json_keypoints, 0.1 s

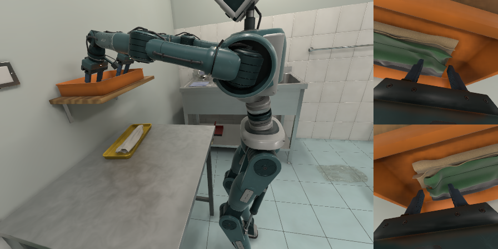R 725 -127 1205, 52 6 -85, -3 100 6, 60. L 725 101 1201, 52 -5 -85, 3 100 -5, 60. Base. Camera 55 774 1330, 29 -86 -42, -96 -27 -10
{"right": {"points": [662.3, -135.0, 1306.7, 726.2, -167.1, 1202.4, 724.0, -87.4, 1207.1]}, "left": {"points": [662.5, 106.9, 1303.8, 725.6, 140.4, 1199.5, 723.5, 60.9, 1203.1]}, "base": [0.0, 0.0, 0.000]}

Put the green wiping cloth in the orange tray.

{"right": {"points": [662.0, -140.9, 1306.7, 725.9, -173.1, 1202.4, 723.7, -93.4, 1207.1]}, "left": {"points": [661.8, 114.0, 1303.8, 725.0, 147.5, 1199.5, 722.9, 68.0, 1203.1]}, "base": [0.0, 0.2, 0.000]}
